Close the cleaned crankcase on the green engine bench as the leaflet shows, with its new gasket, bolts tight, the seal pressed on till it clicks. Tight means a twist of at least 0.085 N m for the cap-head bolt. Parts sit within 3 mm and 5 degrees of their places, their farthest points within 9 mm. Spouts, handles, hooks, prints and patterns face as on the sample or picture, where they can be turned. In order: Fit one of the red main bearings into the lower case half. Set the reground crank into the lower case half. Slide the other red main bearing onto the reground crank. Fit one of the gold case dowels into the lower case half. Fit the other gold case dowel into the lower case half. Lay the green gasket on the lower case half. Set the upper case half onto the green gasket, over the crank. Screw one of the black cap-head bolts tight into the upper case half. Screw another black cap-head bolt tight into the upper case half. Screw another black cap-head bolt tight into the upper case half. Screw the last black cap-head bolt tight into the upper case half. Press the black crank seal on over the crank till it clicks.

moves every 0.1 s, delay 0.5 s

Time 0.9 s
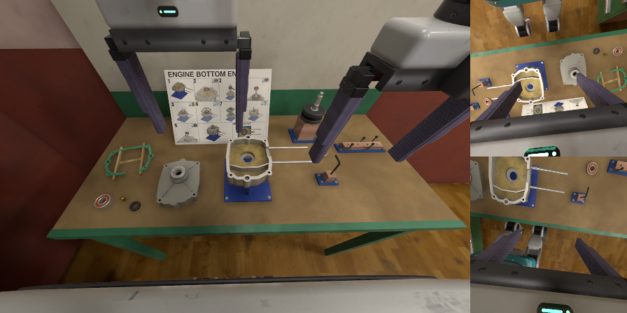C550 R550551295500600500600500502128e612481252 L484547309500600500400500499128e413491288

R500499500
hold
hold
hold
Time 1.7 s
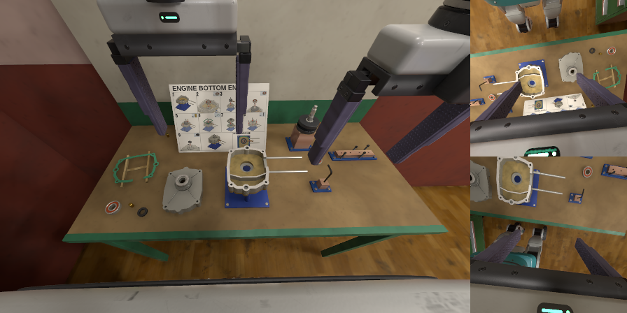C550 R550552295500600500600500502128e612482252 L484548309500600500400500499128e413491288

B546499479
B549499478
B544500480
B532500486
B515500493
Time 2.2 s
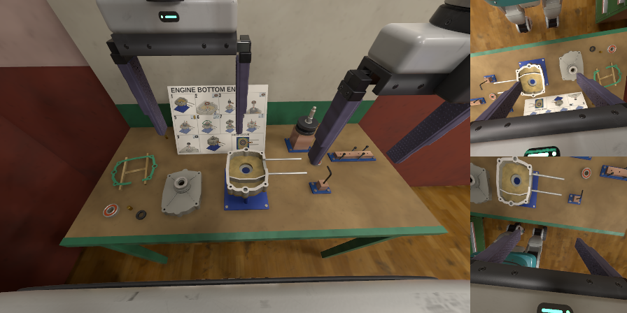C550 R550551295500600501600500502128e612482254 L484547309500600501400500499128e413492289

hold
hold
hold
hold
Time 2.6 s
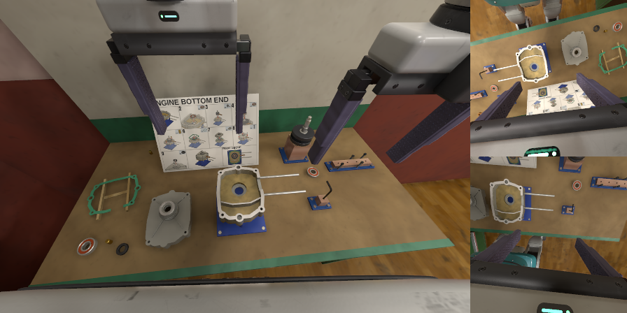C550 R550552295500600500600500502128e612482252 L484548309500600500400500499128e413491287

hold
hold
L492504497
L482509496
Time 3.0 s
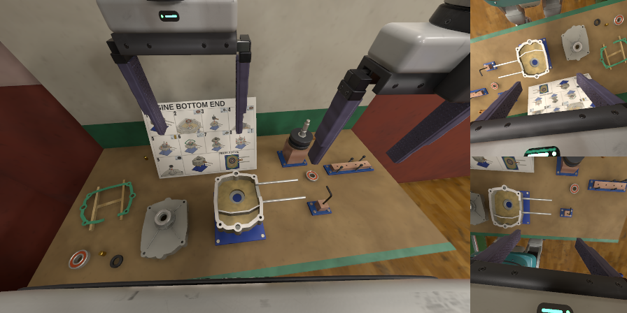C550 R550552295500600500600500502128e612482253 L484547309500600500400500499128e413492289

L469515493
L459520490
L452524487
L448525486e453521473
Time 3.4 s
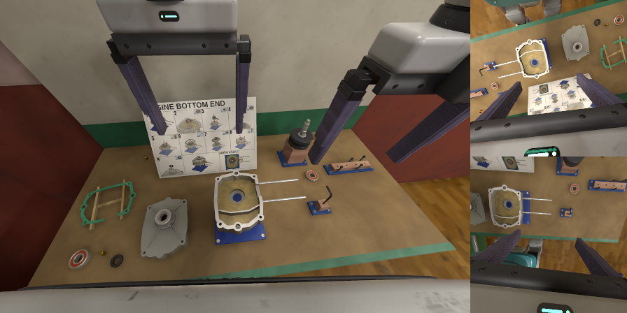C550 R550552295500600500600500502128e612482252 L484548309500600500400500499128e413491288

L447526486e455523468
L447526487e458527465
L447526487e461530461
L447525486
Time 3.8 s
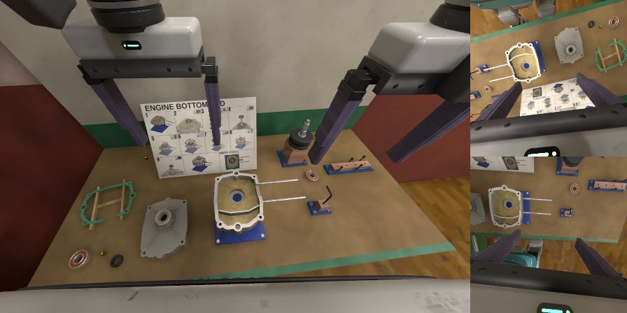C550 R550552295500600500600500502128e612482252 L471554306500600500400500499128e399497284

L447525486
L447526487
L451524488
L456521489
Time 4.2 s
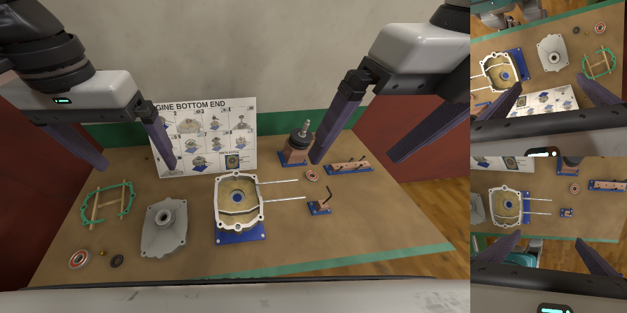C550 R550552295500600500600500502128e612482252 L448566300501600500400501499128e379508270

L467515492
L479510495
L490504498
hold
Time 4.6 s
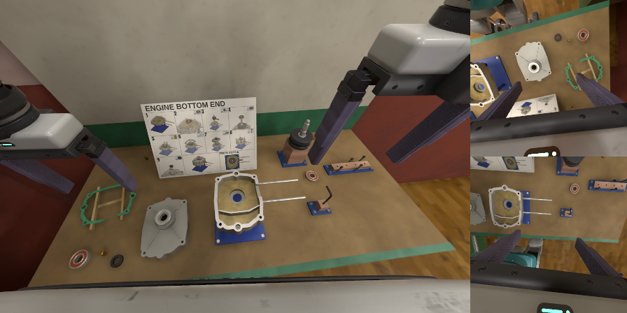C550 R550552295500600500600500502128e612482252 L424578294501600500400501499128e365523249

hold
hold
hold
R502499501500501500500
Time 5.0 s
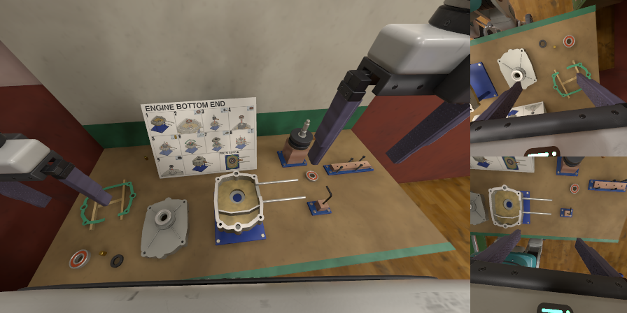C550 R550552295500600500600500502128e612482253 L409585290501600500400501499128e361532234

R506498504501502501500
R510497507502504501500e506503491
R515496508503506501500e507503488
R518495510503507502500e509505486 L500500500
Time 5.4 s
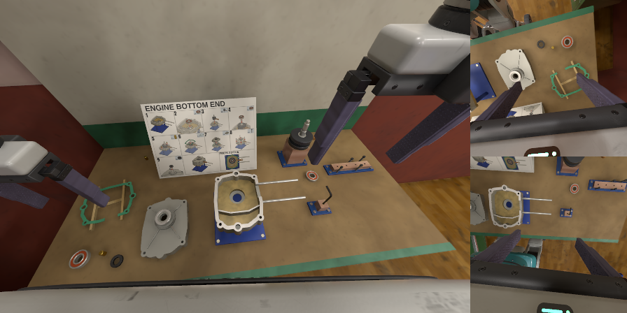C550 R550552295500600500600500502128e612482252 L408585290500600500400500499128e361532233

R522494511503508502500e511507484
R527494512504509502500e513509482
R530495511505510503500e515512480 L500500500
R532496511504511504500e516515479
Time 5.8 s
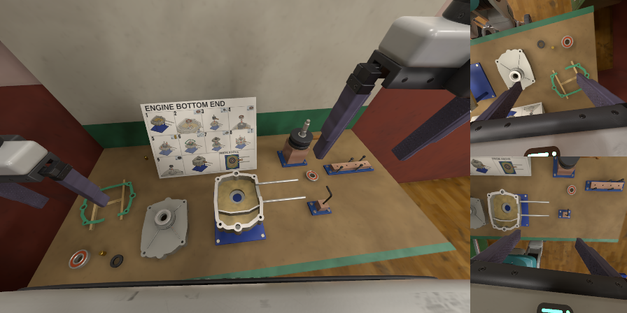C550 R553551297499600503600501497128e614482251 L408585290500600500400500499128e361532233

R535498510504511505500e515518480
R536500509504511505500e515521480
R536504508503511506500e515525482
R535508507502511506500e515528485
